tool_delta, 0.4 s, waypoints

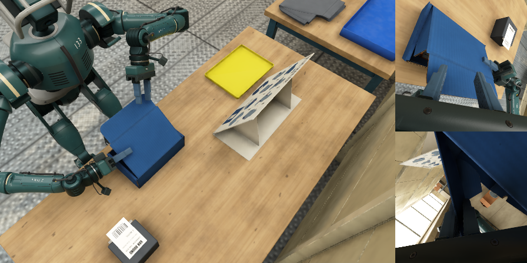R -223 958 500, 75 11 66, -45 81 38, 8. L -170 856 659, 5 78 -62, -44 -54 -72, 45. Base. Camera 1873, 2 85 52, 100 -3 0

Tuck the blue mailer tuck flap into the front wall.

R500500500501500501497 L483535517522516524500 B500501500
